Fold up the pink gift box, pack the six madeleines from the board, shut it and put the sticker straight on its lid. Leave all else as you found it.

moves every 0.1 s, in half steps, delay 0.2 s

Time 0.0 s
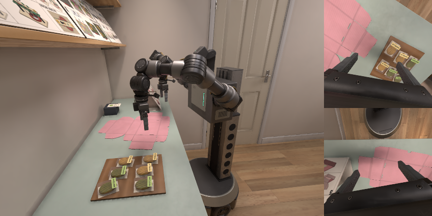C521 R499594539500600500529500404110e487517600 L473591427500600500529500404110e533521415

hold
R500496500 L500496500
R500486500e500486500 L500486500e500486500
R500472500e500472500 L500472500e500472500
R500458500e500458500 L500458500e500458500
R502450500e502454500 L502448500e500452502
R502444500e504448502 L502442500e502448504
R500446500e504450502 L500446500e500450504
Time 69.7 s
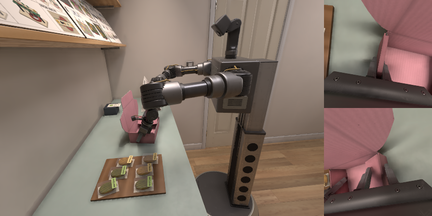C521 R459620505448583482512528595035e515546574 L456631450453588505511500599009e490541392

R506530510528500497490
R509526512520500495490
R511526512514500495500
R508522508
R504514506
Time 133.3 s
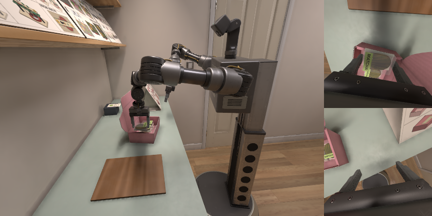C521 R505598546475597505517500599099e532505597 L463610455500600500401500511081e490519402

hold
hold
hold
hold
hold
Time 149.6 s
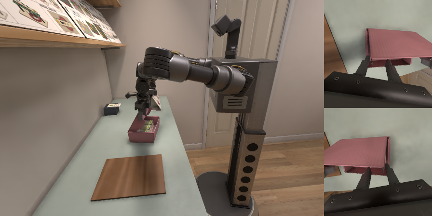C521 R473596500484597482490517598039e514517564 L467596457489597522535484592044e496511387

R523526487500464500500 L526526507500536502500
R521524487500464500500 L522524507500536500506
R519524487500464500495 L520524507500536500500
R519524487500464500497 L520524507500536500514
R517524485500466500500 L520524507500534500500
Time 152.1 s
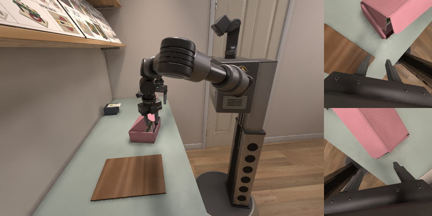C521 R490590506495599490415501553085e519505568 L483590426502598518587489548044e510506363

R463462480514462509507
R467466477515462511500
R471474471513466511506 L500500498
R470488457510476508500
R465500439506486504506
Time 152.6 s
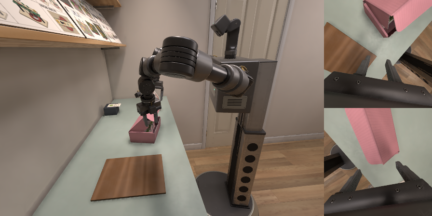C521 R481581500489599499403489522103e520496553 L482589425502598517587489548044e512506361

R467520425
R473532425
R486526449
R495510478
hold
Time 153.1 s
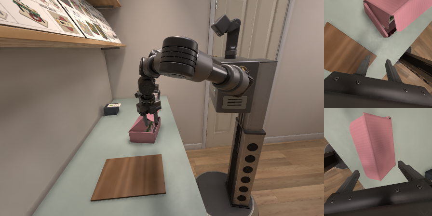C521 R474584484487599502402487513110e519498533 L482589424502598517587489548044e512506361

hold
R500500502
hold
hold
R500500498 L500500496
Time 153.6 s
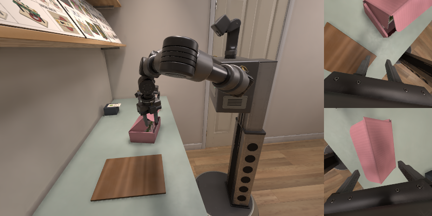C521 R473584483486599502402486513110e519500531 L482589425502598517587489548044e512506361

R500500498
hold
hold
hold
R506518500 L480502499508486502500
R514536501 L460506500516472501500
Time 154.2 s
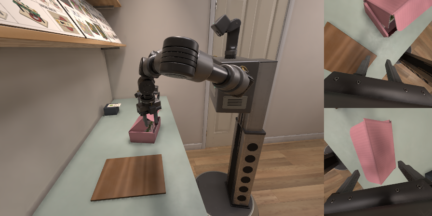C521 R473584483486599502402486513110e519500530 L482589424502598518587489548044e512506361

R518548499500502500500 L454508498520464501500
R516552499 L460506500522464501500
R510562500 L466504499522464503500
R506570502 L470502501522464503500
R504560500 L470502501520464503500
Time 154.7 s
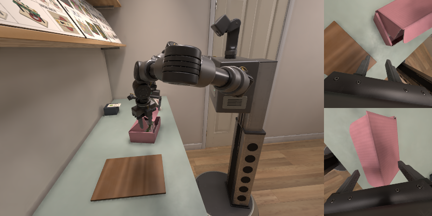C521 R476593483486599502402486514110e516504531 L474591424497596529575483564044e514511356

R506544500 L470502501522464501503
R510532498 L468502499522464503500
R516526497500500500490 L470504499522466503500
R512520497 L470502499520464503496
R502512500500500500474 L470502499520464501500e517522479
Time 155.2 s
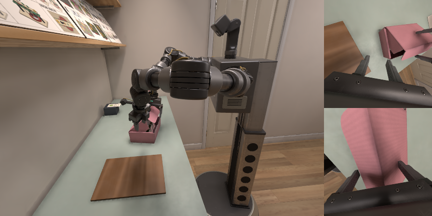C521 R477605483486599502402486514110e514513531 L467591424484589543553471580047e519519348

R490504502500500498500 L470502499522464501500e519518479
R484500503500500494490 L468502497522464503500
R480498503498500494486 L470502497522464503500
R484500503498500494500 L468502497520464503500
R494508502500500494500 L468502497520464501500
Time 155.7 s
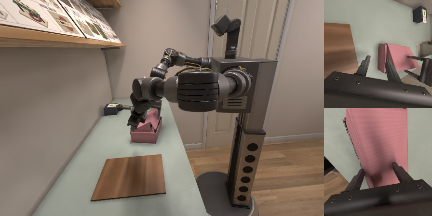C521 R477608483487599502402487514077e513515531 L459592424468580551528456585043e523525343

R504518502500500494500 L468502497522464501500
R508526502500500492500 L468502495522464503500
R510528502500500490509 L468502493520464503503
R512526501499500488500 L468502495520464503500
R514526499497500488522 L468502495522466501500
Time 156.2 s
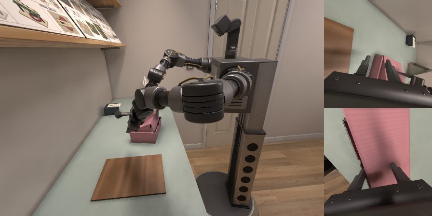C521 R476610482492600501401492514070e513517530 L451592423451570552502441581043e525530340

R518524499498500490500 L468502495522464501496
R516522499500500494509 L470502495520464503500
R512520499500500496500 L470504495520464503500
R510518500 L470502493520466503506e490508508
R506514502 L470500493520464501500
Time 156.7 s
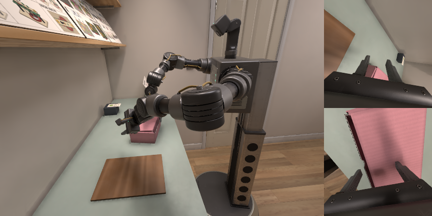C521 R480615482498600500401499514095e512521530 L443593422435560546480427566045e525535340

R504510502 L474500493520466501500
L482502495514478501500
hold
hold
R504508502
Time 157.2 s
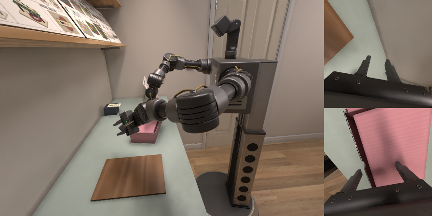C521 R480617482498600500401498514095e512522530 L437593420423552536466418545041e522537342

hold
hold
L500500502
L500498504
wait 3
R504480502 L488502499508486502500
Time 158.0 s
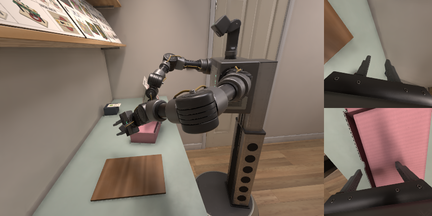C521 R480617482498600500401498514095e512522530 L437593420422552536466418545041e522538342

R504454506500502494494 L476502495516472501500
R501440518498512496500 L470504493520464501500
R502446536498526500482 L472502491520464501500
R500456556496544502500 L474504491520464501500
R499462572494558502484e500480590 L472502491522462503500
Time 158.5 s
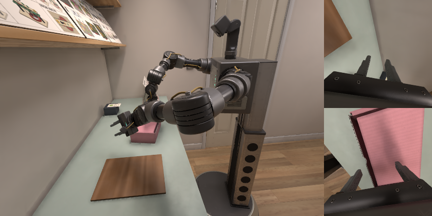C521 R481610483500600499401500516095e512518532 L433594419417549528460414532041e519539345

R500466584490568502500e505482606 L472504493522462503500
R502468586490568502487 L472504493520464501500
R502466588492568502500 L474504491520464501500
R502464586492568502488 L474504491520464501503
R500466586492568502500e526480587 L474504489520464503500
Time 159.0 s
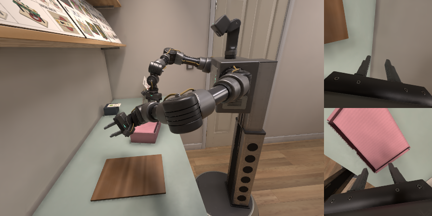C521 R481601500496600495420500560052e513513555 L426595417411544510456410503041e513542351

R500468580494564502500e531470577 L469506487520464503500
R500478552496540500500e522476545 L463508488520464501497
R501490522498518500500e511488520 L457510488520466501500
Re502496502 L470506491514478501500
L488506495506490500500
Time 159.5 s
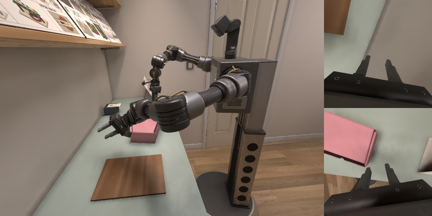C521 R481593520490599492461503592040e520508575 L418596414410543490461412474044e506547360

L500500498
hold
hold
hold
hold
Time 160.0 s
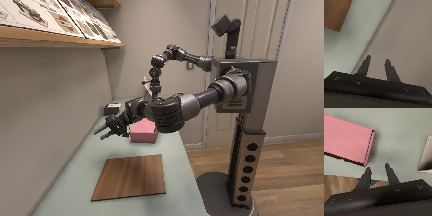C521 R481593520490599492463503593040e520507575 L414597413412544483464414464040e503549364

hold
hold
hold
hold
hold
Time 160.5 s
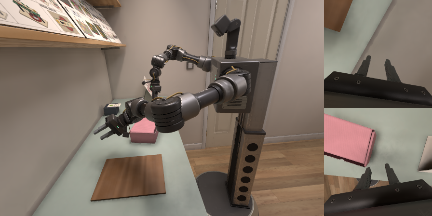C521 R481593520490599492463503593040e520507575 L414597413412544483464414465040e503549364

hold
R502500502
hold
hold
hold
hold
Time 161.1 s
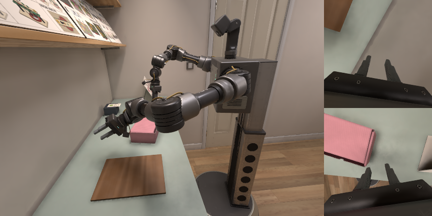C521 R481593520490599492463503593040e520507575 L414597413412544483464414465040e503549364

B500500494
B500500483
B500500468
R500500506 L498498506 B500500456
L499498508 B500500446
B500500437
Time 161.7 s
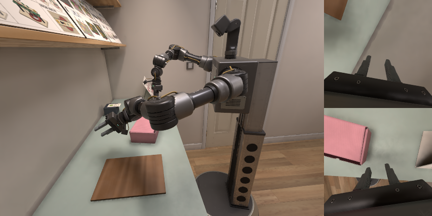C521 R484593527489599493468503595040e524507579 L411597425411544489462414467040e498549369

R502500502 L501500504 B500500428
B500500423
B500500420
L503498501 B500500419
B500500419
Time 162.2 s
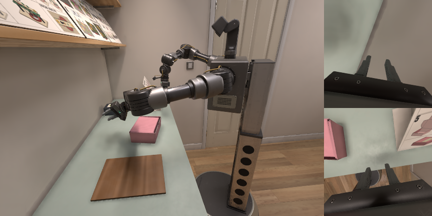C521 R500593557488599496492503600040e550507596 L404597476411544511455414477040e476549399

R502498499 B500500423
B500500428
B500500437
B500500446
L499500496 B500500457
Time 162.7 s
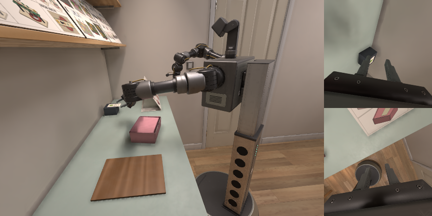C521 R527593584487599499519504598040e586507608 L412597532417544534451414490040e460549439

R497500497 B500500468
L498500494 B500500481
R497500497
L497500494
R497498497
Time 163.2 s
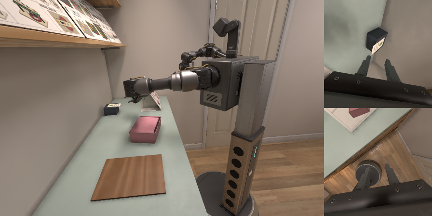C521 R540593594487599500531504595040e605507611 L420597556422544544450414496040e456549461

hold
hold
hold
L483514532
L465528562
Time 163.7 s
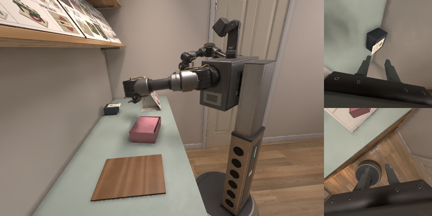C521 R540593593487599501531503595040e605507610 L420597555422544544450414496040e456549460

L454536583
L454536586e525514589
L455534584e530514595
L459530579
L474520551
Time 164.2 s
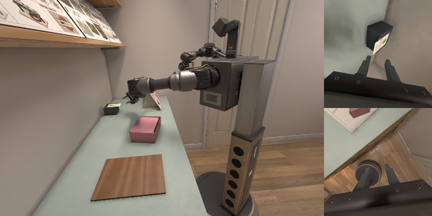C521 R539593593487599501531503595040e605507610 L411604571422544544450414496040e459552473

hold
hold
hold
L500498500
L489504500499498501500
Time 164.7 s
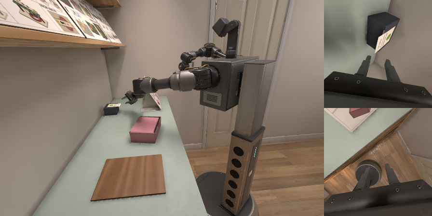C521 R540593593487599501531503595040e605507610 L406608579422544544450414496040e464554486

L470516497
L458526493
L455528490
L459524491
L465520494
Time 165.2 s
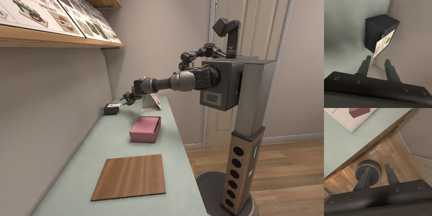C521 R540593593487599501531503595040e605507610 L400611579421544543450413496040e465556487

L475514499
L487506498
hold
hold
hold
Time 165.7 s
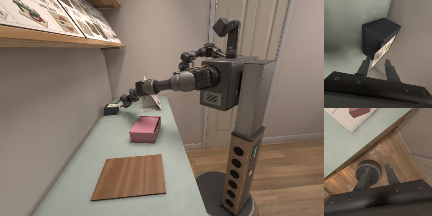C521 R540593593487599501531503595040e605507610 L394615578421544543450413496040e467559490

L500500500500500500460
hold
hold
hold
hold
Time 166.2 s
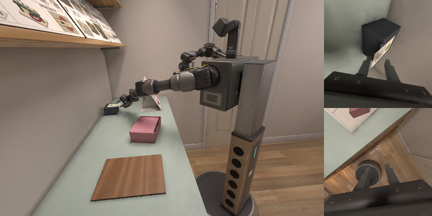C521 R540593593487599501531503595040e605507610 L394615578421543543450413496031e467559490

hold
hold
hold
L506490500
L508468500
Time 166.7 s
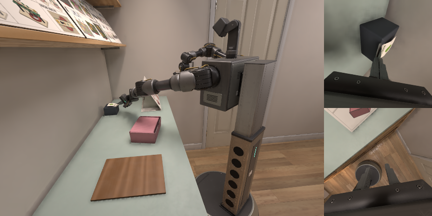C521 R540593593487599501531503595040e605507610 L393614578420542543451413496000e467559490

L513440502e484458482
L516422499e482452481
L520410501e485448484
L518412502e487454482
L514440503e492466491
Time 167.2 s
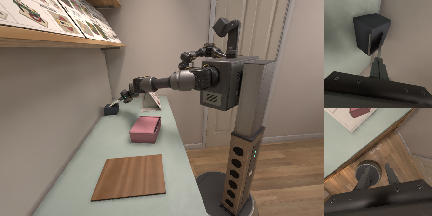C521 R540593593487599501531503595040e605507610 L396602578421543543450413496000e464552487

hold
hold
hold
hold
L535486470500504500500
